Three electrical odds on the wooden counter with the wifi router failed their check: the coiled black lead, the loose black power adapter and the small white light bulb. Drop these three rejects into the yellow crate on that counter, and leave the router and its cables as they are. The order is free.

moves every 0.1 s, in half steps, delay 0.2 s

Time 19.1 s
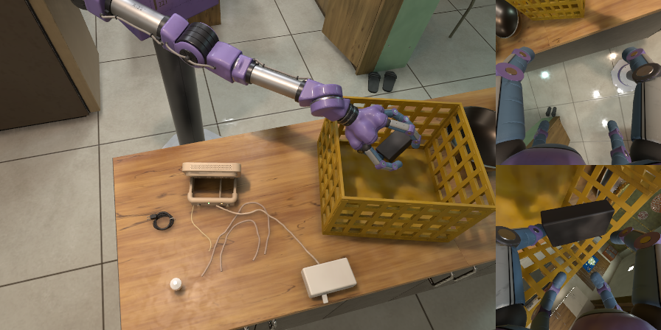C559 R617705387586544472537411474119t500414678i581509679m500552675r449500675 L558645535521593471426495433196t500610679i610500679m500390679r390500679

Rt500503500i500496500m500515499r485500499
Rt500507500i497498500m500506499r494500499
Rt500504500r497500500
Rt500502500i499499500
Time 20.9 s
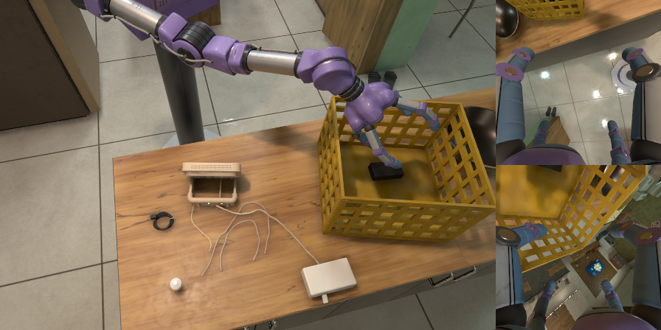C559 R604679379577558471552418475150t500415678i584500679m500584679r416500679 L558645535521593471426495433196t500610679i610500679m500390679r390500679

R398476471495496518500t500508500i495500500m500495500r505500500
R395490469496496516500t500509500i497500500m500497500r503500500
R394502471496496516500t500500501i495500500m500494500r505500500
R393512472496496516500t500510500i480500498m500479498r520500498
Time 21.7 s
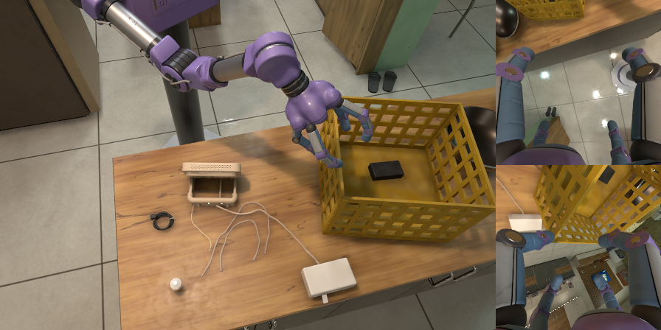C559 R561673367564571470570430484113t500430679i561500678m500562678r438500678 L558645535521593470426495433196t500610679i610500679m500390679r390500679

R396536479496494512500t500493501
R396536479496496512500
R395536480496496512500
R395536482495496509500
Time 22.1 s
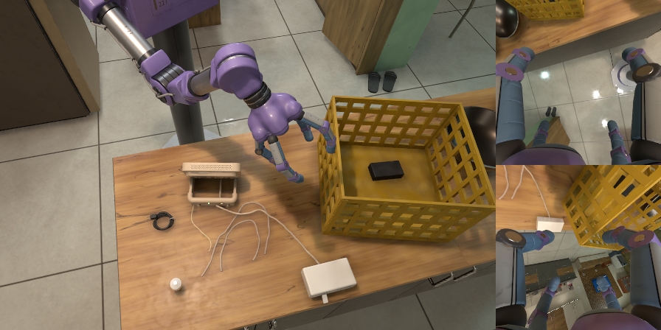C559 R538680363559574469575435489123t500429679i571500679m500571679r429500679 L558645534521593470426495433196t500610679i610500679m500390679r390500679

R395536482495494509500
R395536482495494511500
R393534481495494511500
R393534481495496509500
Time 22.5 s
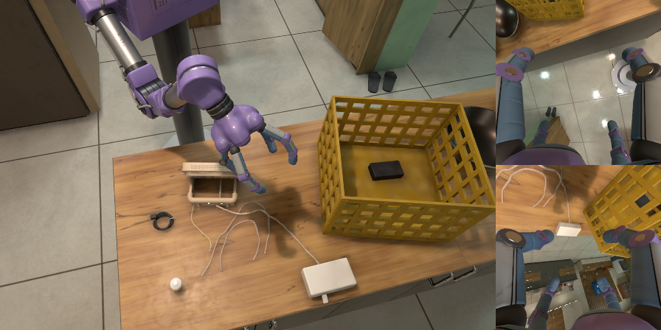C559 R516686359556576468579440494124t500428679i571500679m500571679r429500679 L558645534521593470426495433196t500610679i610500679m500390679r390500679

R394534484497496510500
R394534484497496510500
R393532486496494512500
R394534488498494513500
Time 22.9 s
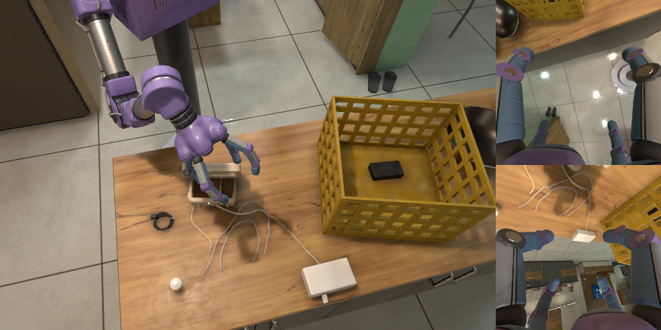C559 R494693356551579466583445499124t500428679i571500679m500571679r429500679 L558645534521593470426495433196t500610679i610500679m500390679r390500679

R395534491498496513500
R395534491500496513500
R396536492500496513500
R400540494500496513500
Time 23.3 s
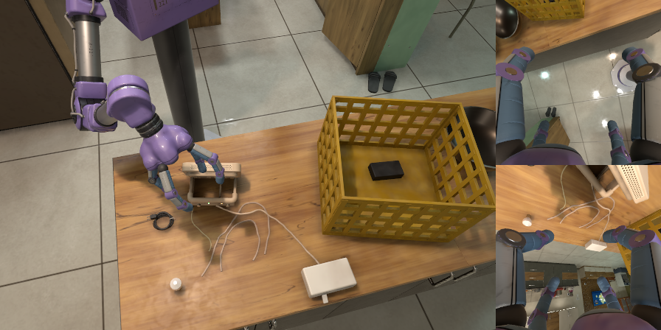C559 R471700353546582465588452503124t500428679i571500679m500571679r429500679 L558645534521593470426495433196t500610679i610500679m500390679r390500679

R405548497500498513500
R412560500500500513500
R430576505499502511500
R453586509497504505500
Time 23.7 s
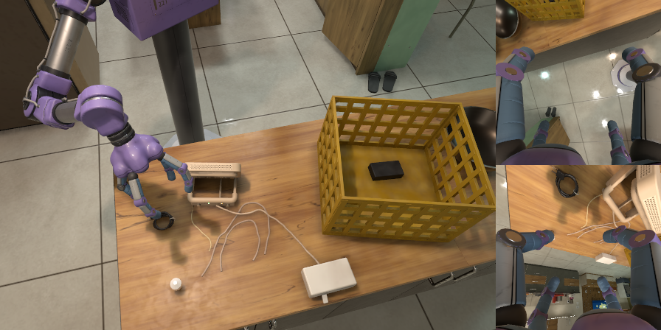C559 R450710352538586465592461505124t500428679i571500679m500571679r429500679 L558645534521593470426495433196t500610679i610500679m500390679r390500679

R474590511497504501500
R488584514498502499500
R495574513496504498500
R497564514497504496500
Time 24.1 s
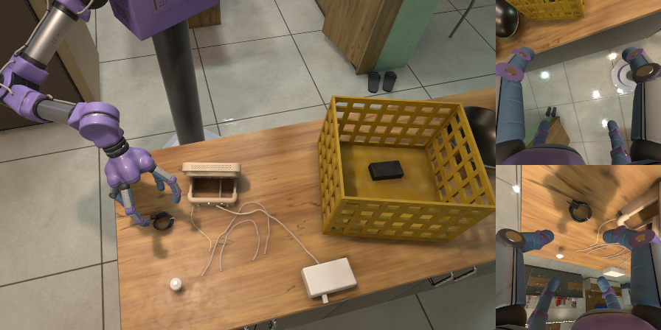C559 R441728354534586463593465503124t500428679i571500679m500571679r429500679 L558645535521593471426495433196t500610679i610500679m500390679r390500679

R498554513497502496500
R499542511497502496500
R500532509
R499522506
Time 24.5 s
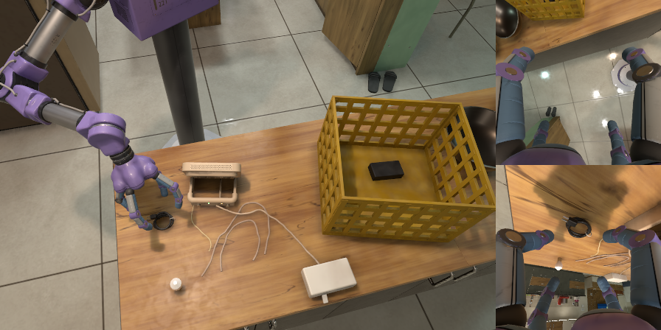C559 R441741357535585460593463502124t500428679i571500679m500571679r429500679 L558645535521593471426495433196t500610679i610500679m500390679r390500679

R499512502499500497500
hold
R500500500500500500500
hold
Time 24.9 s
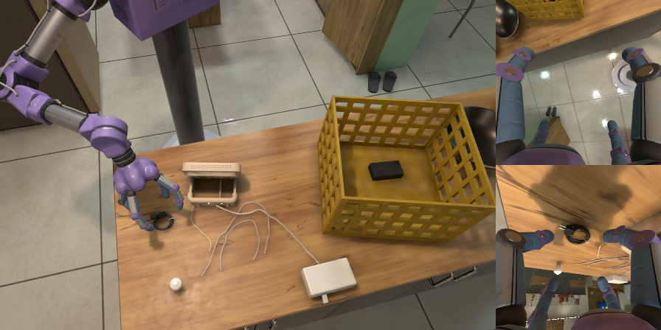C559 R440745358536584459592461502124t500428679i571500679m500571679r429500679 L558645535521593471426495433196t500610679i610500679m500390679r390500679

hold
R503510495
R506520488
R511530479500502500500
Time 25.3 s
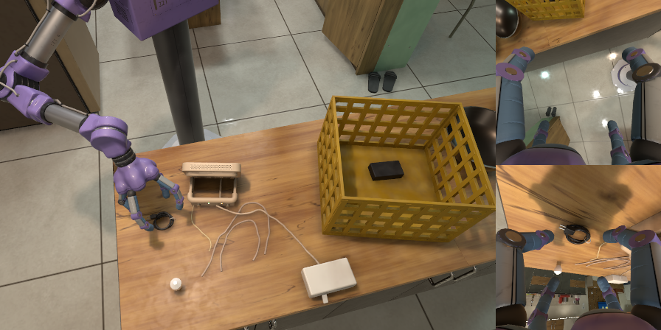C559 R441745357536584459592461502124t500428679i571500679m500571679r429500679 L558645535521593471426495433196t500610679i610500679m500390679r390500679

R514532476
R518532478
R519528480
R514520485
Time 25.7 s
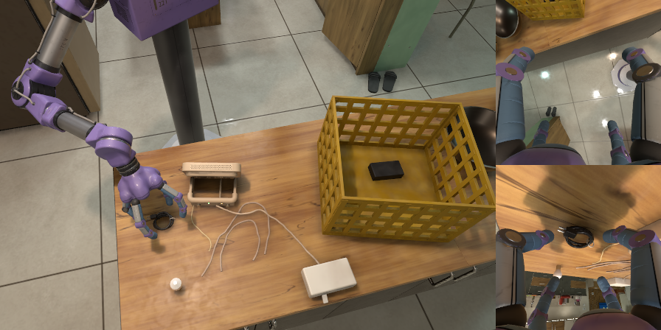C559 R443751353536584459592461501124t500428679i571500679m500571679r429500679 L558645535521593471426495433196t500610679i610500679m500390679r390500679

R509512491
R502506496
R500502500
hold
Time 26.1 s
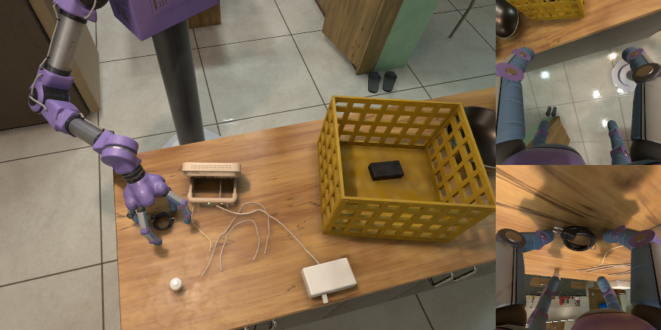C559 R446755350536584459592461501124t500429679i571500679m500571679r429500679 L558645535521593471426495433196t500610679i610500679m500390679r390500679

hold
R500504500t500502500i497500500m500497500r503500500
R501506498t500508499i489500499m500489499r511500499
R501508498t500514498i480500497m500480497r520500497
R503508499t500522496i470500494m500470494r530500494
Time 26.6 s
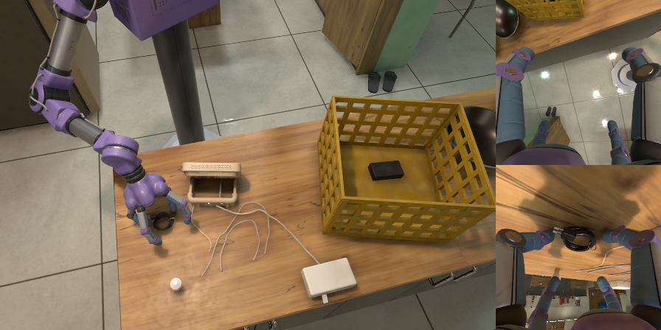C559 R446755350535584459592462501121t500430679i570500679m500570679r430500679 L558645535521593471426495433196t500610679i610500679m500390679r390500679

R502506501t500521496i473500494m500473494r527500494
R500504500t500516497m500482496r518500496
R500504500t500512498i488497498m500491499
R500506500t500511498i489494498r504500500
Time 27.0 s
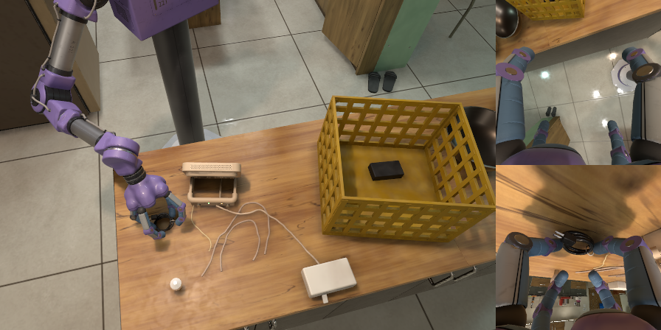C559 R446756350535584459592461501070t500450676i544505675m500539673r461500673 L558645535521593471426495433196t500610679i610500679m500390679r390500679

Rt500510498i488493497m500497500r503500500
Rt500510497i487492496m500497499r503500500
Rt500511497i486492495m500497499r503500499
R501502498m500497499r503500499
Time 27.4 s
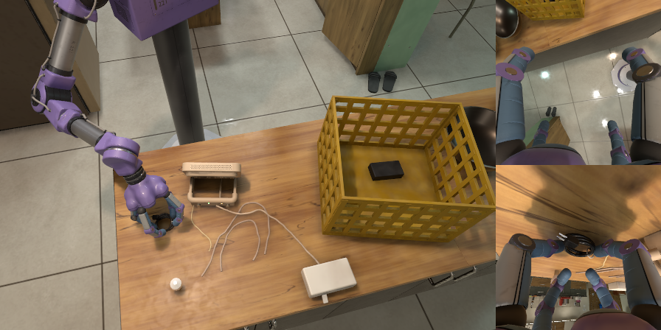C559 R446757350535584459592462501061t500453677i542509675m500533673r467500673 L558645535521593471426495433196t500610679i610500679m500390679r390500679

R501500498
hold
R502498501
hold
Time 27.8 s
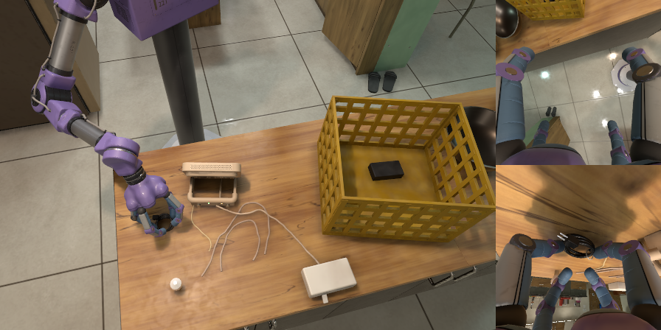C559 R446757350535584459592462501058t500453677i540510675m500530672r470500672 L558645535521593471426495433196t500610679i610500679m500390679r390500679

R500498500
hold
hold
hold
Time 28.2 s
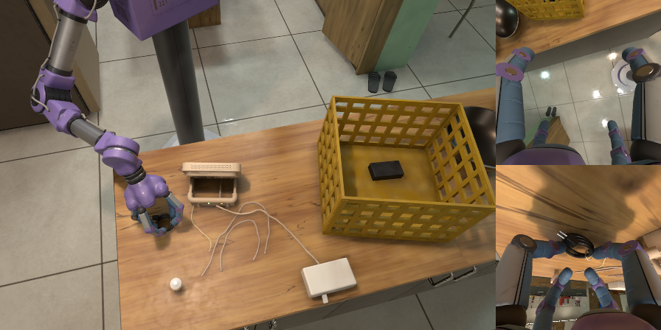C559 R446756350535584459592462501054t500457676i538510674m500530672r470500672 L558645535521593471426495433196t500610679i610500679m500390679r390500679

R500496496
R498488490
R496472482503500499500
R494456477504500500500
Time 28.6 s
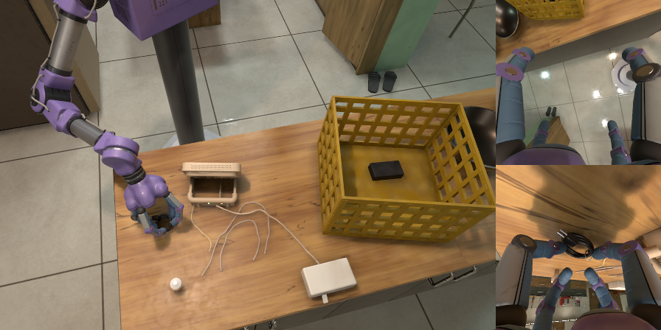C559 R446755350535584459592462501055t500456676i537509674m500530672r470500672 L558645535521593471426495433196t500610679i610500679m500390679r390500679

R495440466506500501500
R499428462507502499500
R509412460507504495500
R522404462508504493500
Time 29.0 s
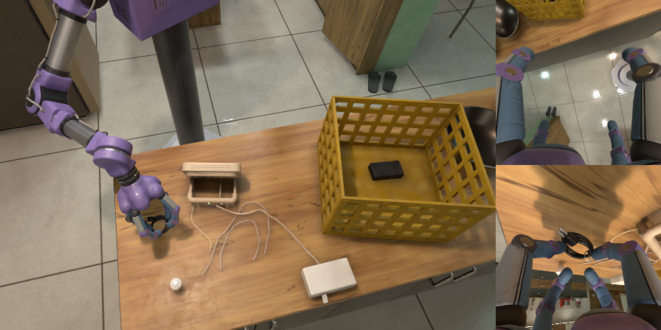C559 R445745344535585462592461499055t500456676i537509674m500530672r470500672 L558645535521593471426495433196t500610679i610500679m500390679r390500679

R546408472508504493500
R570418486509506491500
R589434502507508490500
R599446512505510489500
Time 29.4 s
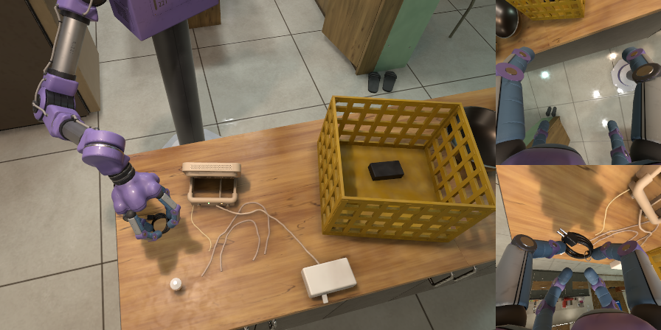C559 R451726337539586466590457494055t500456676i537509674m500530672r470500672 L558645535521593471426495433196t500610679i610500679m500390679r390500679

R605454518505510489500
R605458522507510490500
R604462526507510490500
R603462528506510492500
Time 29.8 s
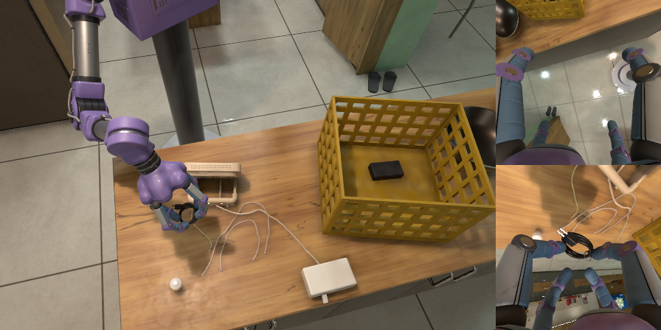C559 R472715340543584468586450486055t500456676i537509674m500530672r470500672 L558645535521593471426495432196t500610679i610500679m500390679r390500679

R604464529506508492500
R605466531507508490500
R603466532509510491500
R602464534509510491500
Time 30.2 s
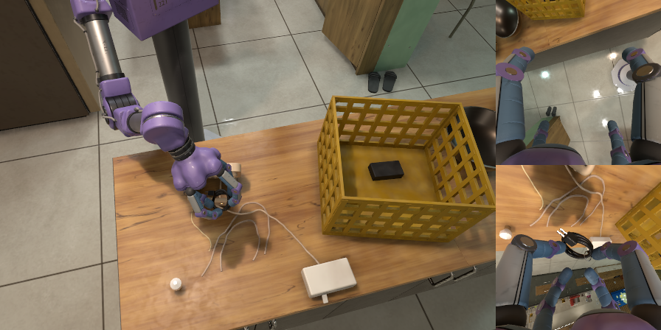C559 R495707346547583470581446477055t500456676i537509674m500530672r470500672 L558645535521593471426495432196t500610679i610500679m500390679r390500679

R603464535509508491500
R603466535509508491500
R602466534509508491500
R601464536509508491500
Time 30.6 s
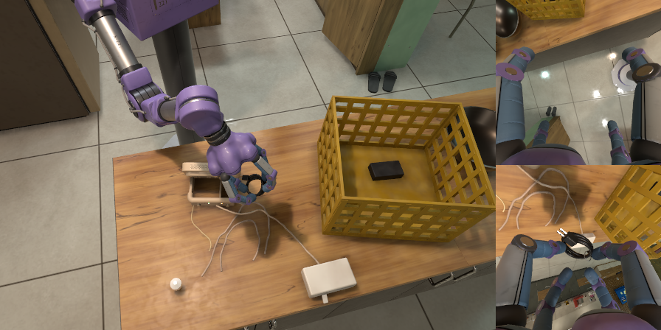C559 R517700353550582472576443468055t500456676i537509674m500530672r470500672 L558645535521593471426495432196t500610679i610500679m500390679r390500679

R600464537509508491500
R602464538509508491500
R602466538512508490500
R599466539512508490500
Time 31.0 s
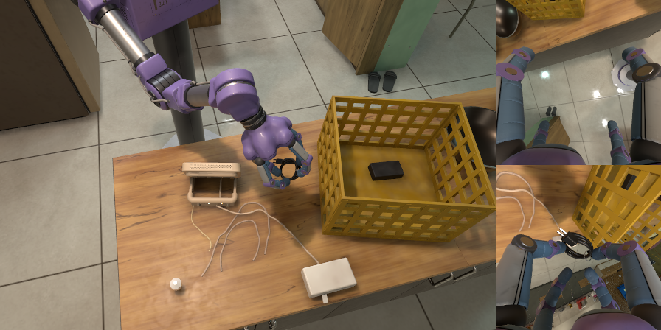C559 R538693361553581475570442460055t500456676i537509674m500530672r470500672 L558645535521593471426495432196t500610679i610500679m500390679r390500679

R598468541510508489500
R600470542510508489500
R602476543511508488500
R601480545511506488500
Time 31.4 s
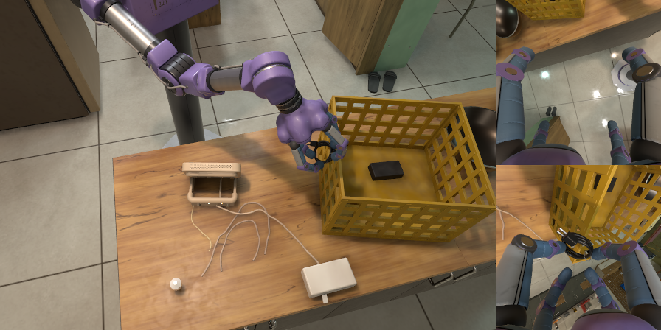C559 R560686370557580478564441451055t500456677i536509674m500530672r470500672 L558645535521593471426495433196t500610679i610500679m500390679r390500679

R600490546511506488500
R601498549514508487500
R599510553514508487500
R594520553514508485500
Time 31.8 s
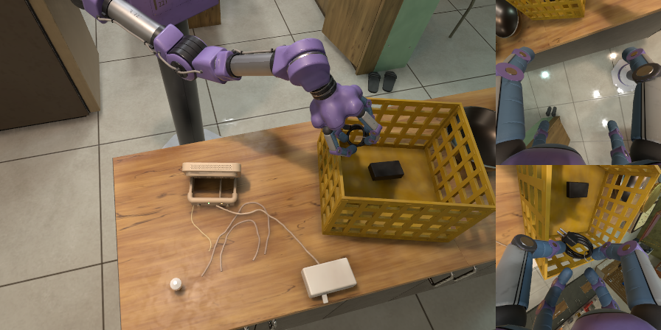C559 R581682379562577482557441443055t500456677i536509674m500530672r470500672 L558645535521593471426495433196t500610679i610500679m500390679r390500679

R584536552514506485500
R572550548514504487500
R554558543512502490500
R538562535511502492500
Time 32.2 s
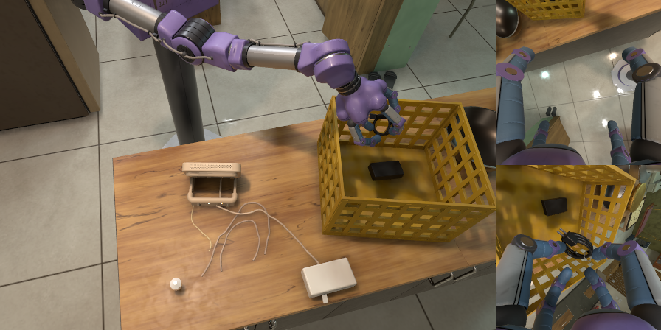C559 R601687391567573487549443434055t500456677i536509674m500530672r470500672 L558645535521593471426495433196t500610679i610500679m500390679r390500679

R522560527512500495500
R512558520511500497500
R504546513507500499500
R500538509506498501500
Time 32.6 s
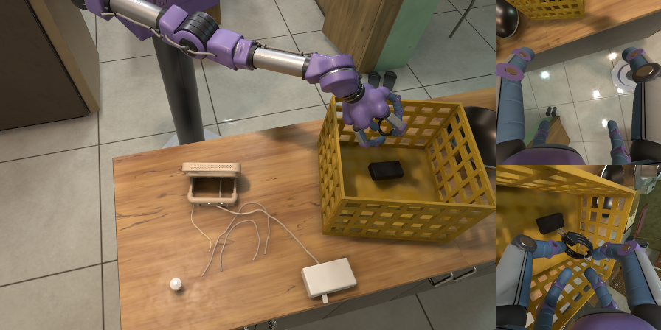C559 R608700399570571492546447429055t500456677i536509674m500530672r470500672 L558645535521593471426495433196t500610679i610500679m500390679r390500679

R498524504
R497516501503500499500
R498510504
hold
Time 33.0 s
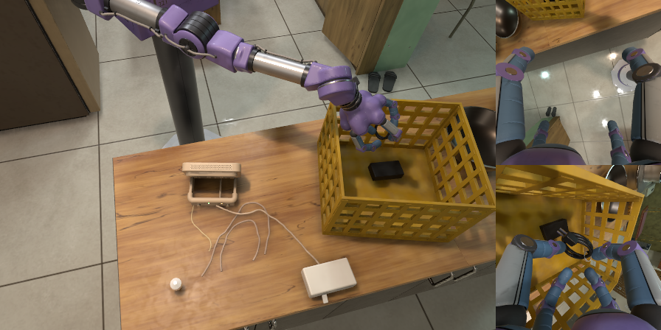C559 R608707400570571495546449427055t500456677i536509673m500530672r470500672 L558645535521593471426495433196t500610679i610500679m500390679r390500679

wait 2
Rt500506498i496496499m500503501r497500501
Rt500497500i507496502m500514504r486500504
Rt500487502i520496505m500526507r474500507
Rt500484502i523496505m500527506r473500506
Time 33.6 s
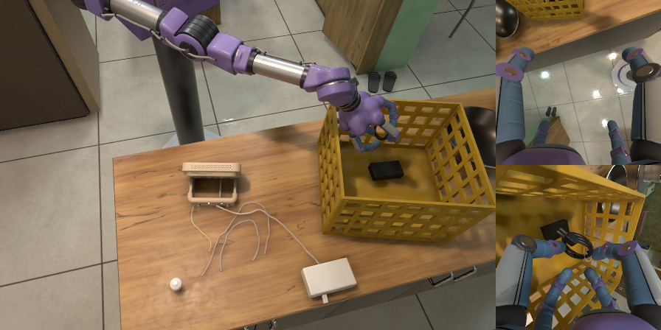C559 R608708401570571495546449427055t500456677i536510674m500530672r470500672 L558645535521593471426495433196t500610679i610500679m500390679r390500679

Rt500486502i518493503
Rt500494501i509494501
Rt500499500
hold
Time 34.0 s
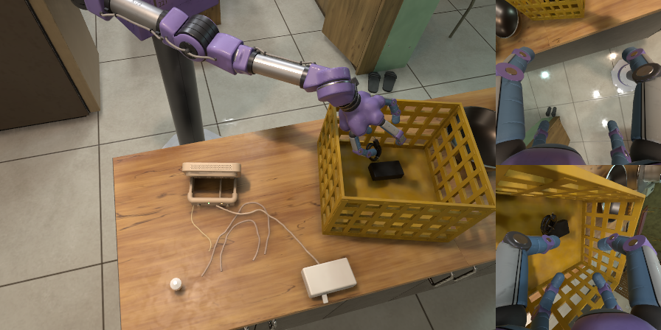C559 R608707401570571495546449427098t500440679i558504679m500558679r442500679 L558645535521593471426495433196t500610679i610500679m500390679r390500679

R501496498
R502490496498500499500
R502476492496500500500
R502462487494502499500
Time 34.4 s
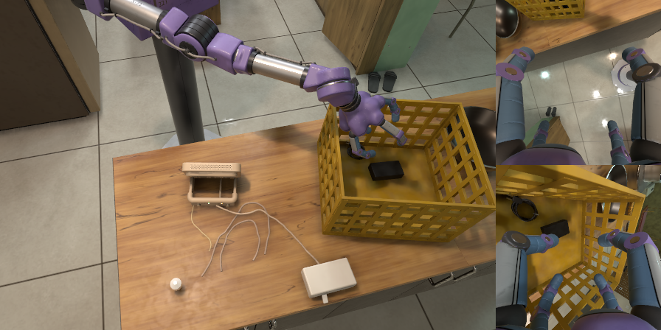C559 R608707401570571495546449427102t500439679i561500679m500560679r440500679 L558645535521593471426495433196t500610679i610500679m500390679r390500679

R498444477491502500500
R488436467487502503500
R472428454486502506500t500512500i488500500m500488500r512500500
R454432445487502509500
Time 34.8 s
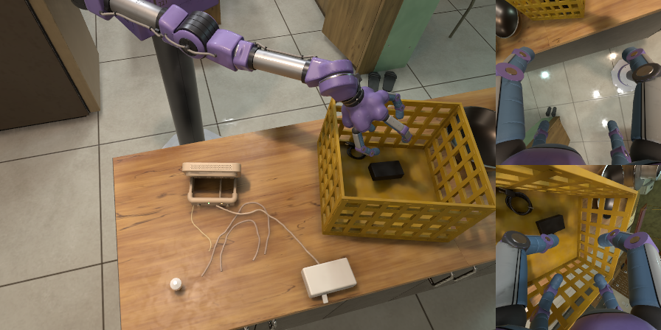C559 R609700398571570492545446429102t500439679i561500679m500560679r440500679 L558645535521593471426495433196t500610679i610500679m500390679r390500679

R438438437485502512500t500512500i488500500m500488500r512500500
R424452434486500515500t500511500i488500500m500488500r512500500
R415466434487500516500t500507498i489500497m500489497r511500497
R410482434489500517500t500503500i496500500m500496500r504500500
